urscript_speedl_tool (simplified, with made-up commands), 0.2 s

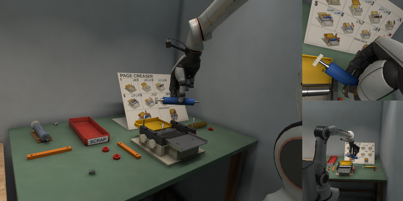R 131 149 800, 4 99 -15, -18 15 97, 25, tips 22 43 176, 33 89 177, 8 89 178, -15 61 79, -31 60 73. Base. Camera 335, 2 20 98, 100 -8 0

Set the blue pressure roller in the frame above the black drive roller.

speedl(in_tool([0.072, -0.103, 0.073, -0.02, -0.11, -0.71]), a=5)
rq_move(236)
set_thumb([0.000, 0.000, 0.000])
set_index([0.000, 0.000, 0.000])
set_middle([0.000, 0.000, 0.000])
set_ring([0.000, 0.000, 0.000])
set_little([0.000, 0.000, 0.000])
set_base([0.000, 0.000, 0.00])
